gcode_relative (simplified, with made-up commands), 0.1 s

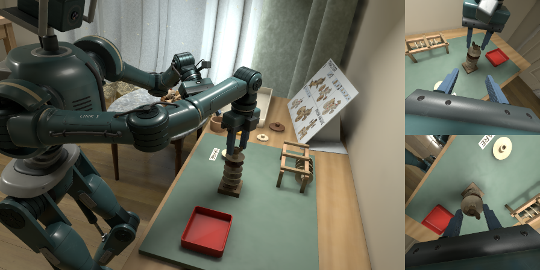R 559 -1 1026, 0 -1 -100, 65 76 -1, 46. L 459 116 1065, 53 -63 -57, -76 -65 0, 62. Base. Camera 520 -787 1527, -7 85 -51, 99 13 7

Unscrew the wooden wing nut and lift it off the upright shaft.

T1 G91 G1 X0.0 Y0.0 Z0.0 A0.0 B-0.1 C-11.0 S46.3
